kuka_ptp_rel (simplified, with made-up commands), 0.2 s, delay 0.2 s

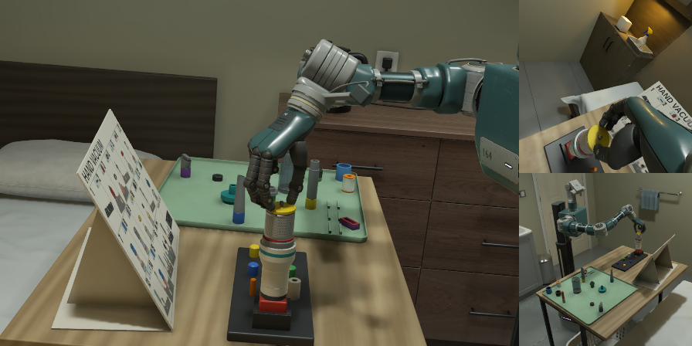R joints 89 7 -75 84 61 -83 56, 577 165 231, -6 4 -100, 94 34 -4, 29, tips 15 24 124, 23 68 125, 6 69 125, -10 42 59, -22 41 54. Torso joints 647. Base. Camera 880 1192 615, -24 -92 -31, -97 23 7

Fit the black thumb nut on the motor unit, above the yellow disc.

PTP_REL {A1 -0.03, A2 0.01, A3 -0.01, A4 0.11, A5 -0.04, A6 -0.03, A7 0.09}
GRIP(53.5)
SET_thumb({thumb_x 0.0, thumb_y -1.0, thumb_z 0.0})
SET_middle({middle_x 0.0, middle_y 1.3, middle_z 0.0})
SET_ring({ring_x 0.1, ring_y 0.1, ring_z 1.4})
SET_little({little_x -0.1, little_y -0.1, little_z 0.9})
